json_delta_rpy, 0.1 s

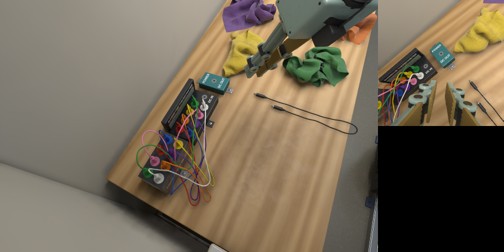R 903 412 202, 44 0 -90, -66 -68 -32, 20. Base. Camera 822 807 615, 34 -36 -87, -87 -47 -14

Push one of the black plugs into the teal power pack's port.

{"arm": {"position": {"x": -7.1, "y": -2.9, "z": 0.1}, "rotation": {"roll": -1.6, "pitch": -1.6, "yaw": 1.7}}}
